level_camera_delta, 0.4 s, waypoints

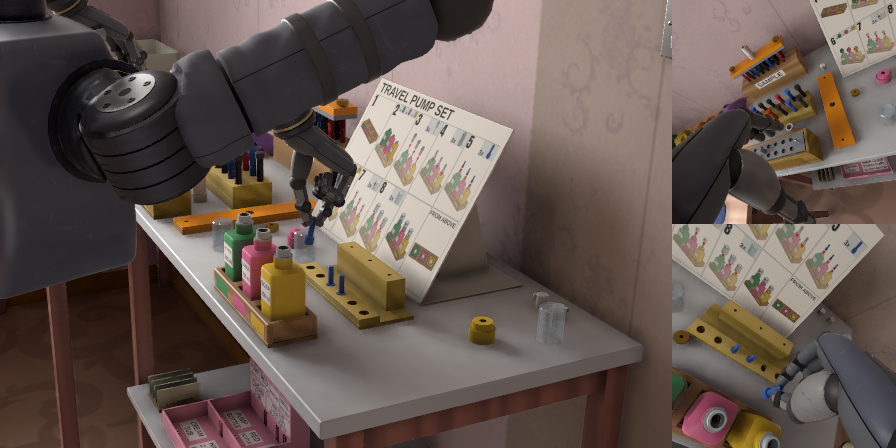R -24 443 1259, -15 99 -7, 90 16 40, 0, tips 15 38 124, 16 56 125, 7 44 65, -10 41 57, -21 41 52. L -361 333 1592, 0 100 0, -73 0 -68, 96, tips 15 12 123, 21 -106 124, 4 -106 125, -13 -107 122, -28 -104 102. Base. Camera 1413, 0 34 94, 100 -1 0

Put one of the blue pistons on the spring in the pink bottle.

R438474515490500522500t501513496i502488495m500501498r500500500l500500499 L500500500 B500500500
